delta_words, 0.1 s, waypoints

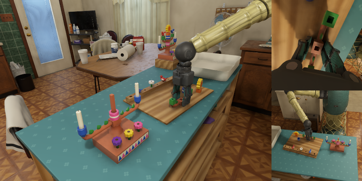R 201 404 709, 0 100 0, 67 0 -74, 44. Camera 436, -2 44 90, 100 5 0

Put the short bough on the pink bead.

R right 1 down 1 away 1 tipaway 0 close 20
